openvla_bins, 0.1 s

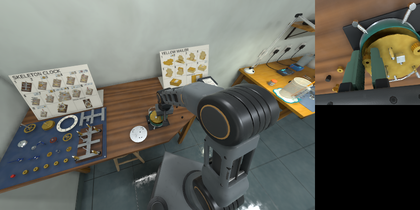R 38 70 669, 0 61 79, -98 15 -12, 14. Base. Head 17 52. Camera 643, 0 -61 -79

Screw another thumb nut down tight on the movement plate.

128 129 128 127 156 165 1 128 128 128 128 128
